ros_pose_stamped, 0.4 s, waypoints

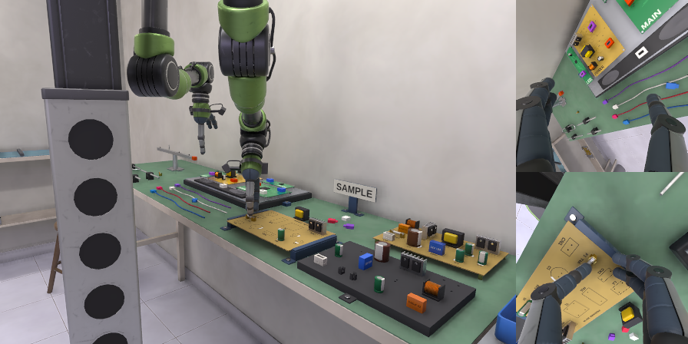R 287 122 51, -1 -2 -100, 53 85 -2, 29, tips 0 -24 145, 12 23 147, -12 23 146. L 294 492 222, 33 43 -84, -52 -66 -55, 126, tips 0 75 145, 12 -74 147, -12 -74 147. Base. Camera -141 -709 342, 47 86 -19, 88 -47 1
right_pose: {position: {x: 0.2874, y: 0.1223, z: 0.0514}, orientation: {x: -0.278, y: -0.961, z: 0.009, w: 0.001}}
right_gripper: {position: 0.0295}
right_thumb: {thumb_x: 0.0000, thumb_y: -0.0237, thumb_z: 0.1446}
right_index: {index_x: 0.0115, index_y: 0.0229, index_z: 0.1467}
right_middle: {middle_x: -0.0115, middle_y: 0.0228, middle_z: 0.1463}
left_pose: {position: {x: 0.2936, y: 0.4919, z: 0.2215}, orientation: {x: -0.907, y: 0.311, z: -0.092, w: 0.269}}
left_gripper: {position: 0.1261}
left_thumb: {thumb_x: 0.0000, thumb_y: 0.0752, thumb_z: 0.1454}
left_index: {index_x: 0.0115, index_y: -0.0741, index_z: 0.1465}
left_middle: {middle_x: -0.0115, middle_y: -0.0741, middle_z: 0.1465}
base: {forward: 0.0000, left: 0.0000, turn_left: 0.000}

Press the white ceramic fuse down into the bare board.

right_pose: {position: {x: 0.2881, y: 0.1225, z: 0.0517}, orientation: {x: -0.278, y: -0.960, z: 0.000, w: 0.000}}
right_gripper: {position: 0.0300}
right_thumb: {thumb_x: 0.0000, thumb_y: -0.0240, thumb_z: 0.1467}
right_index: {index_x: 0.0115, index_y: 0.0237, index_z: 0.1467}
right_middle: {middle_x: -0.0115, middle_y: 0.0232, middle_z: 0.1458}
left_pose: {position: {x: 0.2948, y: 0.4926, z: 0.2217}, orientation: {x: -0.907, y: 0.311, z: -0.091, w: 0.269}}
base: {forward: 0.0001, left: 0.0003, turn_left: 0.000}
